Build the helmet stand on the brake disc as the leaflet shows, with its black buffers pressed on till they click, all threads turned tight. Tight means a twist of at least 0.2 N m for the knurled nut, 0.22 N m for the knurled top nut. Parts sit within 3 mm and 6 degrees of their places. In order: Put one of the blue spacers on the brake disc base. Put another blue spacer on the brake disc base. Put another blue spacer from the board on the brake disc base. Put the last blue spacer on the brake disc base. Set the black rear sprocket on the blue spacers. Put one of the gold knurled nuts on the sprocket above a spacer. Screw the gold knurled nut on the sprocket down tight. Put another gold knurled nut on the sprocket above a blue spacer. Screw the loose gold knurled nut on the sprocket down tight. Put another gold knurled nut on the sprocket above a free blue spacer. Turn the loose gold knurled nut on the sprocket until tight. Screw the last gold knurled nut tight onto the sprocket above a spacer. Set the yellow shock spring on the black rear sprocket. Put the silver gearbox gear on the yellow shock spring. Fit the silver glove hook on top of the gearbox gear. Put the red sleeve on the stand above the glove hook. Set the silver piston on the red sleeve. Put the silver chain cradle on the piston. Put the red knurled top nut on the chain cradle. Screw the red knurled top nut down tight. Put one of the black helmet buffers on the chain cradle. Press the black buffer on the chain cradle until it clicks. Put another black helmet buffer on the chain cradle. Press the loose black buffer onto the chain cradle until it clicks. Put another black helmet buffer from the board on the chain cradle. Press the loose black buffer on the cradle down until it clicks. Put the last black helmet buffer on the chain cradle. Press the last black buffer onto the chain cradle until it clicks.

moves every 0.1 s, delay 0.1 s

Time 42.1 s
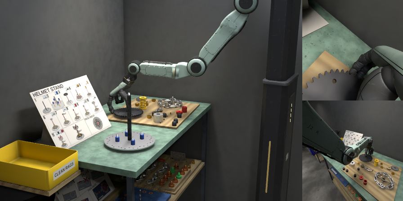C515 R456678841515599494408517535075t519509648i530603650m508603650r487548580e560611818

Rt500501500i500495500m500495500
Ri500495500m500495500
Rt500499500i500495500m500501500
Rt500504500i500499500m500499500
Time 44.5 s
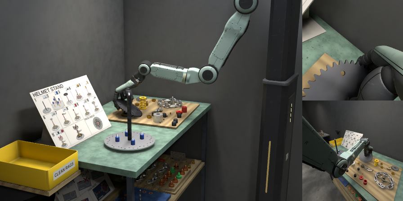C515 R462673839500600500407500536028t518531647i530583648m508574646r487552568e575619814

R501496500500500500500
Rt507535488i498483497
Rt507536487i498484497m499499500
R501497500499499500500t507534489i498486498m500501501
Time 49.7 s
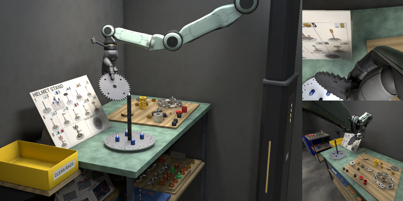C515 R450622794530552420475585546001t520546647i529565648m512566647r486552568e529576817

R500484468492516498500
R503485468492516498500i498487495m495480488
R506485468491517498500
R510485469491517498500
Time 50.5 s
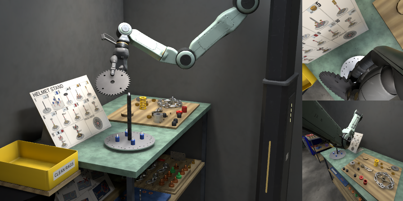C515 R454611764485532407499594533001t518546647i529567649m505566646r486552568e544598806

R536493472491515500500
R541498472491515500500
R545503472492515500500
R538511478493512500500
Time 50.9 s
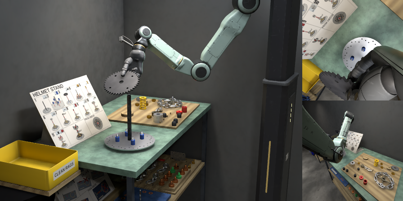C515 R470610752462523410507597522001t518546647i529567649m505566646r486552568e562613801

R526517486495507500500
R513513494496503500500
R504504500
hold
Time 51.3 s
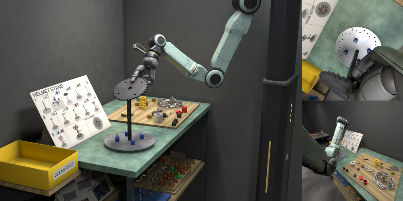C515 R479616746453518414509598516001t518546647i529567649m505566646r486552568e579621799

R500498501
hold
R499501500498500501500
R496505500498500502500
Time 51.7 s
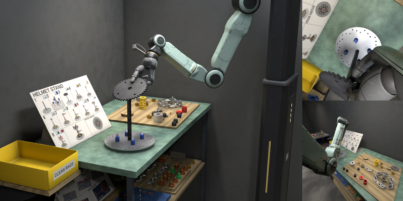C515 R479616746453518413509598516001t518546647i529567649m505566646r486552568e579621799

R496509501
R499510501
R502511501
R502511500
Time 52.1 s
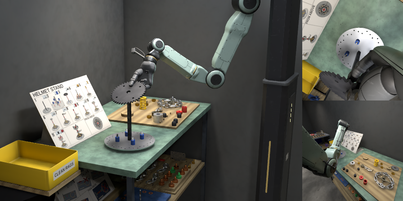C515 R477621746453517413508599515001t518546647i529567649m505566646r486552568e580622799

R501512500
R501511501
R501512501
R502515500499501500500
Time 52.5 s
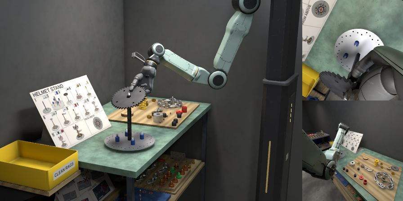C515 R477627746453517413508599515001t518546647i529567649m505566646r486552568e583623800

R502520500499502500500
R502525500498502501500
R503529500498502501500
R503530500499503500500
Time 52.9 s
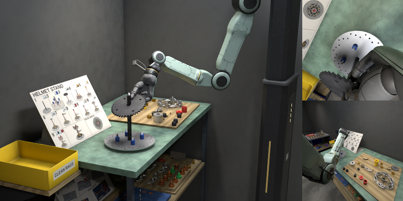C515 R477638746451516414508599514001t518546647i529567649m505566646r486552568e587624800

R502529500499503500500t504531485i498485493m501480488
R502529500499503500500
R502529500
R503529500499502500500
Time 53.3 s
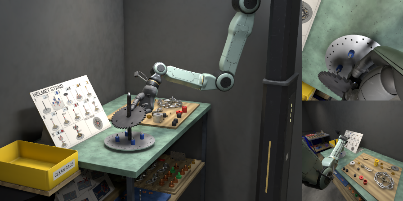C515 R478652746448516416509599514001t518546647i529566648m507566647r486552568e592626800

R502526501
R501521501499501501500
R501514501
R501509501
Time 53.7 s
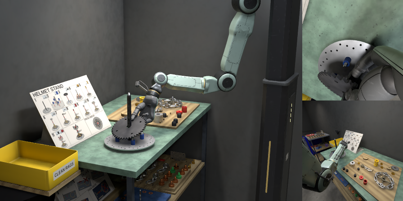C515 R478663746446516417509599514001t518546647i529566648m507566647r486552568e595626801

R501507501i498486495
R501507501
R502506500502500498500
R501503500504500497500
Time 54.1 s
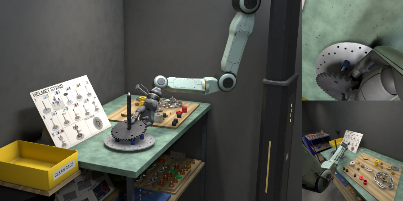C515 R478667746446516417509599514000t518547647i530566649m507566646r486552568e595626801

R500500501505500496500
R501500501506500496500t503526489i498488495m499482490
R501499500506500496500t501511496i499495498m500492496
R500497500506500497500t500499500i500499500m499500500
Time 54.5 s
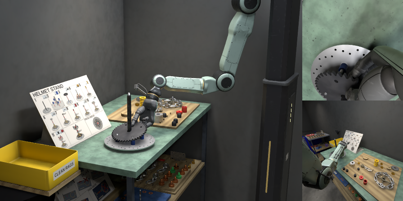C515 R478669746447527419514596522000t519547647i530567649m509566647r486552568e593626800

R499496500505500497500i500500499
R500496500505501497500t499498500i500499499m499499499
R500497499505500497500t499497500m500498498
R499497499505500496500t500496500i499499499m500498498
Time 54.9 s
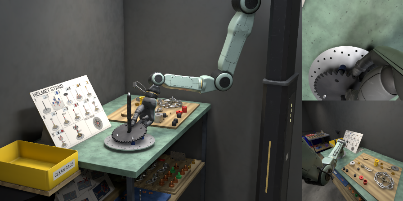C515 R478669746448536422519593530006t518546647i530572650m507572649r486552568e590625798

R501499501506500496500t500492501i499503499m500502498r500499502
R503501502508500495500t501492501i500505499m500505499r500499506
R505502503508500494500t501493501i500505499m500506500r500499506
R504502503508500494500t501496501i501502499m501504501r501499507
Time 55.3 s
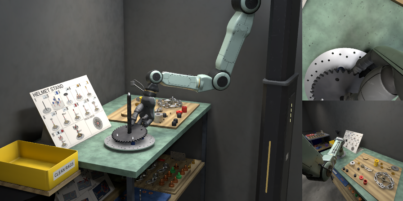C515 R479669746451547426525588539021t519538647i530578650m507579649r486550572e586624796

R504502503509500494500r501499506
R505502503509500494500i500497500r501498505
R505502503509500494500i500496500m500499500r500499503
R504502503509500494500i499495500
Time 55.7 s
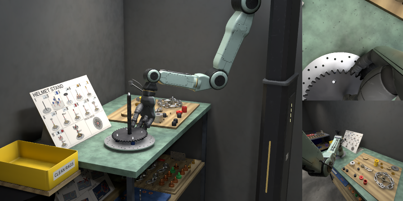C515 R481671748456560433533580550027t519535648i531582650m508582650r487549579e582622794

R507502506506500496500i499494499m500499500
R511501510i499494499m500498500
R514501513i500494499
R513499514
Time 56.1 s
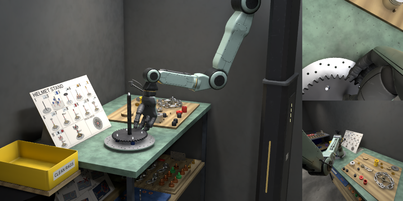C515 R484673751459566437536575555025t519535648i531579650m508581650r487549579e581622793

R509493511i500495499
R505488506i500499500m500499500
R502485503i500502500m500498500
R501484503m500498500
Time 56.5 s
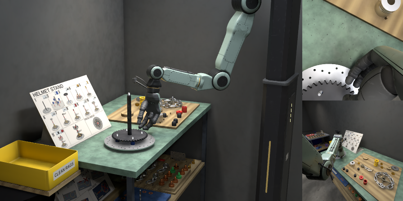C515 R488669755459566437536575555022t519535648i531574649m508579650r487549579e585623795

R501488502i500502500
Rm500499500
hold
hold
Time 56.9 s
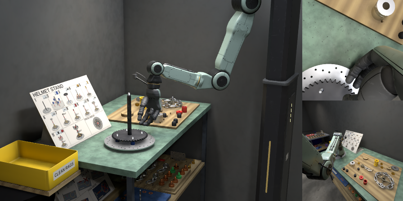C515 R488665756459566437536575555023t519535648i531577649m508578650r487549579e585623795

Rt500499501i500502501
Rt500491502i499512503m499493496
Rt500475503i497528504m498479477
Rt500461500i494537500m499475456
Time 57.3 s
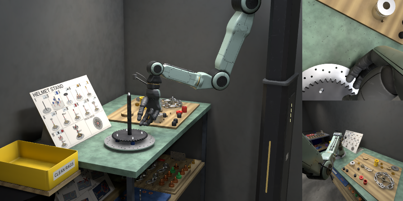C515 R488665756459566437536575555029t519530650i530584652m507573647r487549579e585623795

Rt500462497i490534496m501483452
Rt501475496i493521495m501497470
Ri495510497m501500486
Rt500496499m501500494
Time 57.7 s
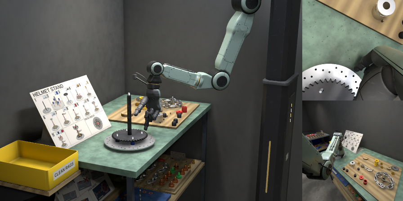C515 R488665756459566437536575555080t520489648i521624649m507552596r487549579e585623795

Rm500500495
R500498505502499500500t500502501i500493502
R500495515506495498500t500506501i500489501
R499493524509492497500t500509501i500490501
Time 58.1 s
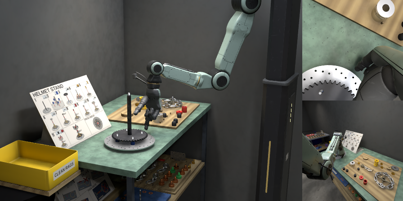C515 R488665758460568438536573558080t520488648i520621650m508552590r487549579e585623795

R498497531512490496500t500511501i500492500
R498501535514489496500t500509500i500492500
R499502536514489496500t500506499i500490500
R500503536514489497500t499504499i499489500
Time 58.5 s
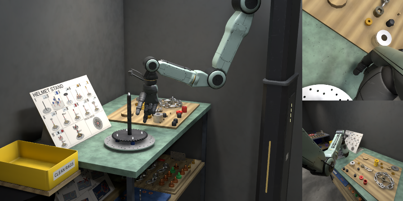C515 R488664772473580447529560575060t520501650i520608650m508552590r487549579e580622796

R501504537514488497500t499507500i499489500
R502504538514488497500t500510500i500489500
R503504539514488498500t500510500i500489500
R505504539514488499500t500509500i500489500
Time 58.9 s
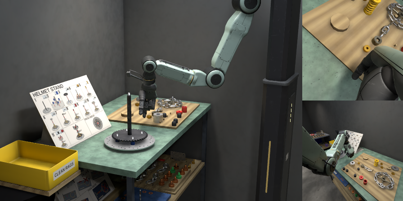C515 R489666789486591460516542589045t519509649i519595650m508552590r487549579e579621797

R506503539515489499500t500510500i500490500
R507503538515489499500t500510500i500495500
R508503535515489500500t500510500i500496500
R510504533515490501500t500510500
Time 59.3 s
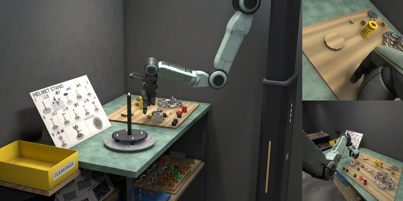C515 R492668807493597478500522598028t519521649i520585650m508552590r487549579e583623800

R511504531515490502500t501506499i501490499m500501499r500500499
R511507527514490503500t500500499i500499500m500501500r500500501
R509514520511492503500t500501500
R507516513508495502500t500502500m500500501r500500501
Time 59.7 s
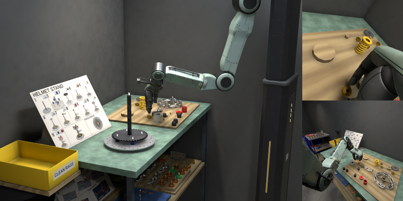C515 R497670820492600497485501599020t519527648i520580650m508553589r487549580e593626801

R503509506
R500503501
hold
hold
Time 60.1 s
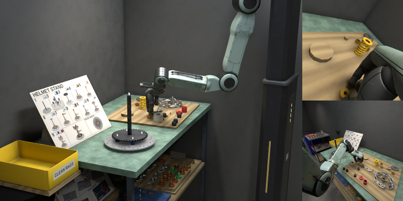C515 R498674823491600502482496598019t520530648i520582650m508553590r487549580e598627802

R500502499501500501500
R499506499t500501500i500498500
R499512499t500504500i501495500
R499515499i501494500
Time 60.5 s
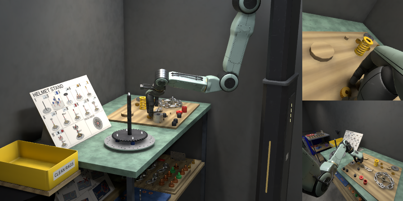C515 R497676823490600503482495598018t520530648i520581650m508553590r487549580e598627802

R500511500t500504500i501494500
Rt500503500i500496500
Rt500503500
Ri500496499m500500499r500500499
R500498500t500509498i501489497m500500496r500500497
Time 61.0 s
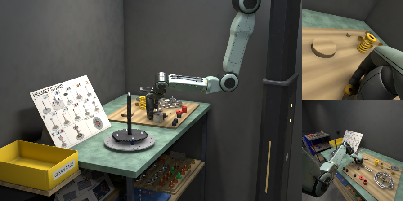C515 R497679822490599503482495598011t520534649i521576651m508553590r487549580e598627802

R500487499t501515495i503483494r500500496
R498475496500498500500t501516495m500500496
R494474483500492500500t502518495i503483495m500500496r500500496
R490480470500487500500m500500496
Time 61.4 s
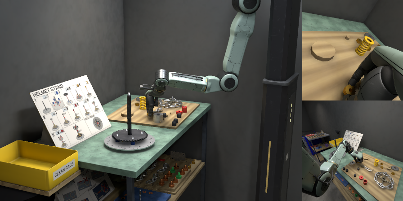C515 R497674822490599503481495598009t519535648i522573650m508553586r487549577e598627802

R489487462500484500500m500500496r500500497
R490492459499482500500m500500496r500501497
R493494457499482500500t502515496i502485495m500500496r500501497
R495495456499482500500t502513497i502486496m500500497r500501497
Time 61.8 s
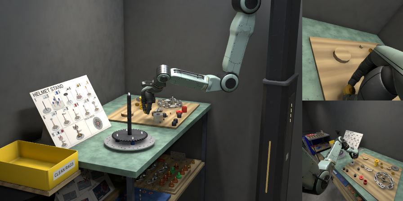C515 R493668806490600500459495591009t519535648i522574650m508553581r487549573e598627800

R497495455500482500500t502512497i501488496m500500497r500501497
R499496455500483500500t502511497m500501497r500501497
R499497455499483500500t502510498i501490497r500501498
R499497455499482500500r500501499
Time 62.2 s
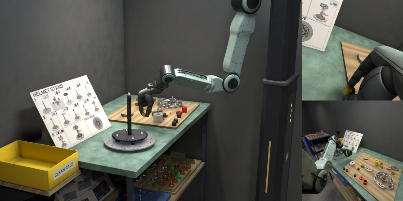C515 R491665786491600499436495577010t520535648i521574650m508553577r487550569e598627797

R498497455499482501500t501512497i502489497
R498498455499482501500
R498497456499482500500
R497496457499483500500
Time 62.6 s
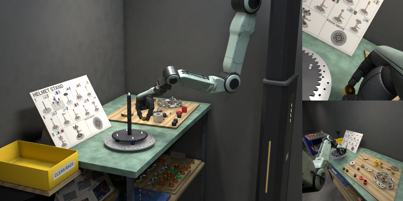C515 R491664766491600496418495557010t520535649i521574650m508554576r487551568e598627794

R496496457499483500500t501511497i501490497
R496497458499483500500
R496503466500486500500
R497509477500490500500
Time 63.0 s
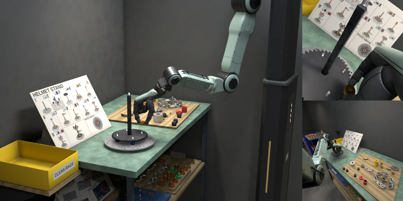C515 R489663747493600494406495534010t520535648i521574650m508554576r487551568e595625790

R499508489499495500500
R500503497t501512497i502489497
hold
hold
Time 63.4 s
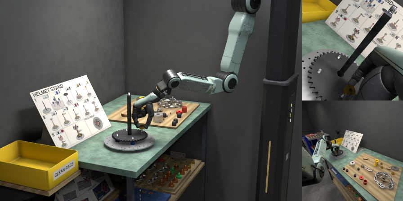C515 R489666741493600493403495525010t520535648i521574650m508554576r487551568e594625788

hold
R500504500
R500508499
R500510500
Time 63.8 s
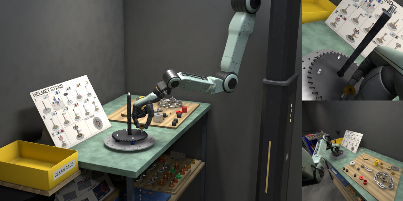C515 R489666741493600493403495525010t520535648i521574650m508554576r487551568e594625789

R500509500500502500500
R500505500500514500500
R501502500500527500500
R501500500500534500500t502510498i501489497
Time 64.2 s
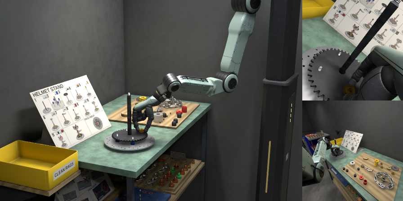C515 R488670741493600493406495533010t520535648i521574650m508554576r487551568e593625787

R501500500500535500500
R501500500500536499500i501490497
R501500500500536499500t501510498
R500500499501535499500t501509498i501491497
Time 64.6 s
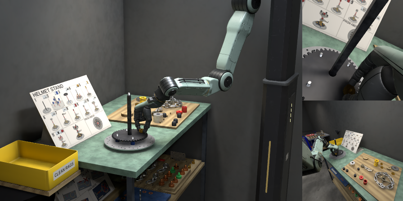C515 R489670741490599497435496576010t520535649i521574650m508554575r487551568e584619777

R501500499501535499500t501509498i501492498
R501500499500534499500
R500500500500532499500t501511497i501490497
R500500500500528499500
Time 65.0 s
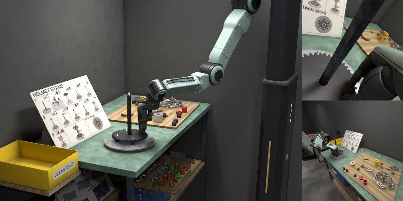C515 R489670741490599503483496598010t520535649i521574650m508554575r487551568e570608765

R500500500500524499500t501509498
R500500500500522499500t501510498
R501500500500518499500t502513497i502489497
R501500500500509500500
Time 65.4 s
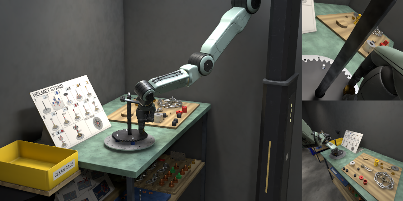C515 R489670740493600506522495597010t520535649i521574650m508554575r487551568e557594757

Rt501512497
hold
R500500501500500499500
hold
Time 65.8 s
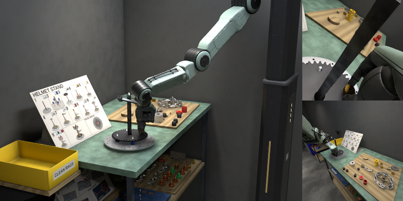C515 R489670740493600507530495595010t520535649i522574650m508554575r487551568e554590756

Rt501511497i501490497
R501500500500501501500t501507498i501494498
R501500499500503501500t500501500i500499500
R500500499500501500500t500499500i500501500
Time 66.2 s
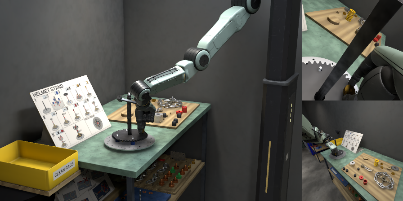C515 R489670740493600507530495595010t520535649i521574650m508554575r487551568e553590755

R500500499500492500500
R500500499500485500500t500499500
R501500500500482500500t500498500i500500499
R501500501500480500500t500497500i500502500
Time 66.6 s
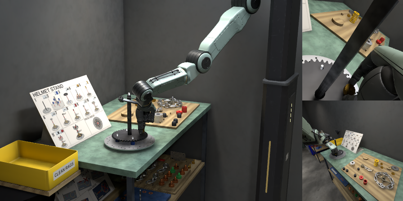C515 R489670740493600506521495598013t520533649i521576650m508554575r487551568e557594757

R500500501500475501500t500498500
R500500501500471501500t501500500i500501500
R500501501500468500500t500501500
R500501501500465500500i499502500m500499505r500498504
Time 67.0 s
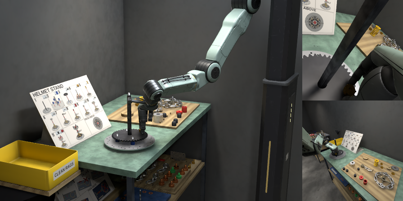C515 R489670740491600503484496599016t520531649i521578650m508554575r487551568e569607764

R500501501500462501500m500499507r500498507
R500501501499461501500m500499504
R500500501499461501500m500498505r500499506
R499500501499462501500m500498505r500499505
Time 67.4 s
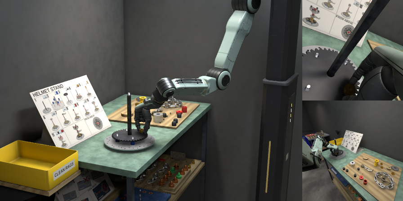C515 R489670740491600498434496575015t520532649i520580650m508553581r487549574e584619776

R499501501499463500500t500501500
R499501501499466500500m500500503r500500502
R499501500499469501500i500497500m500502504r500500502
R499500500499479501500t499504500i500495500r500500501
